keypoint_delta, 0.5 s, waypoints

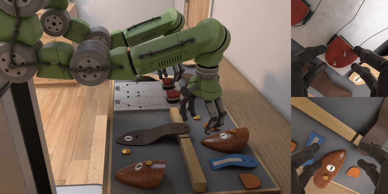R 165 441 660, 0 100 0, -63 0 77, 69, tips 19 -43 147, 18 43 147, -18 43 147, -18 -43 146. L 109 497 1088, -1 100 0, -73 -1 68, 47, tips 18 32 146, 18 -32 146, -18 -31 146, -18 31 146. Base. Camera 565, 0 48 88, 100 -1 0

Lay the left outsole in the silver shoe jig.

R500500500497500503503500496t500500500m500500500r500500500 L509473510477499508520500486t500511500i500488500m500488500r500513500 B500500500
